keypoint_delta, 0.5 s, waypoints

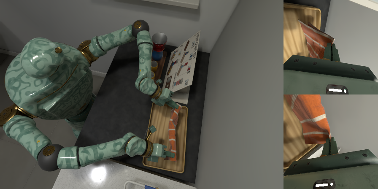R 119 748 51, 83 54 -16, 53 -84 -10, 3. L 163 753 287, 77 53 -35, 53 -84 -11, 3. Base. Camera 925, -2 90 43, 100 2 0

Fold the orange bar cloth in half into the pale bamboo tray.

R545520493514482497514472498 L546522496512469491512480491 B500500500
